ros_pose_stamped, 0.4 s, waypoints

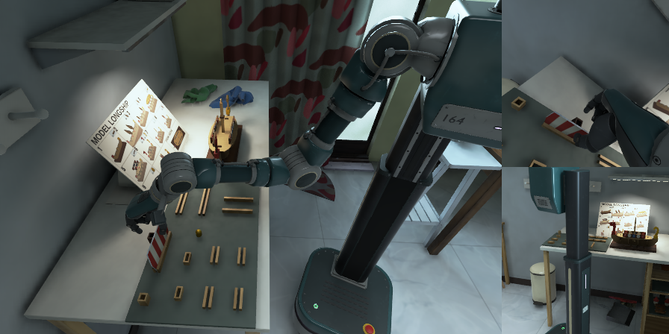R 397 -595 115, 1 0 -100, 37 -93 0, 28, tips 15 17 125, 15 77 125, 6 44 74, -10 41 66, -21 39 60. Base. Camera 653 -196 695, -68 -30 -67, -41 91 1
pose: {position: {x: 0.3968, y: -0.5949, z: 0.1150}, orientation: {x: -0.982, y: -0.189, z: -0.004, w: 0.000}}
gripper: {position: 0.0283}
thumb: {thumb_x: 0.0148, thumb_y: 0.0170, thumb_z: 0.1245}
index: {index_x: 0.0151, index_y: 0.0768, index_z: 0.1253}
middle: {middle_x: 0.0062, middle_y: 0.0438, middle_z: 0.0742}
ring: {ring_x: -0.0098, ring_y: 0.0405, ring_z: 0.0659}
little: {little_x: -0.0214, little_y: 0.0388, little_z: 0.0595}
base: {forward: 0.0000, left: 0.0000, turn_left: 0.000}

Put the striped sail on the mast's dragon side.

pose: {position: {x: 0.3959, y: -0.5939, z: 0.0859}, orientation: {x: -0.982, y: -0.189, z: -0.003, w: 0.001}}
gripper: {position: 0.0171}
thumb: {thumb_x: 0.0149, thumb_y: 0.0246, thumb_z: 0.1245}
index: {index_x: 0.0153, index_y: 0.0682, index_z: 0.1253}
middle: {middle_x: 0.0061, middle_y: 0.0437, middle_z: 0.0748}
ring: {ring_x: -0.0099, ring_y: 0.0400, ring_z: 0.0662}
little: {little_x: -0.0208, little_y: 0.0387, little_z: 0.0600}
